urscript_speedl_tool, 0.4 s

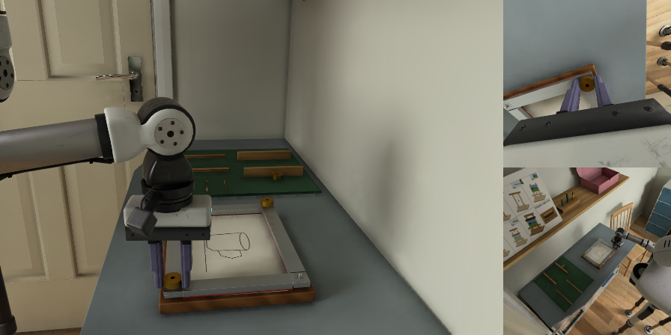R -105 352 507, 0 100 1, -100 0 -5, 27. Base. Camera 402, 1 34 94, 100 -2 0

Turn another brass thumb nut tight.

speedl(in_tool([0.000, 0.000, 0.000, -0.01, 0.00, 1.99]), a=5)
rq_move(170)
set_base([0.000, 0.000, 0.000])
